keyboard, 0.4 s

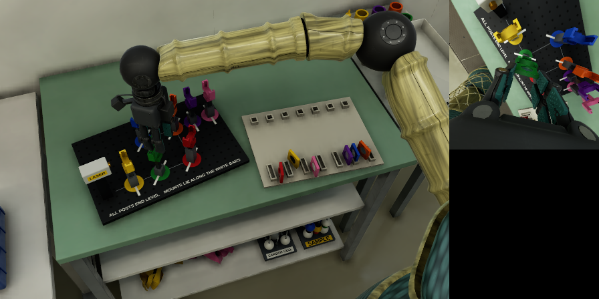R -171 867 658, 1 100 0, 31 0 95, 40. Camera 1849, -1 81 58, 100 1 0

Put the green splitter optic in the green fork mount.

> f9 x4
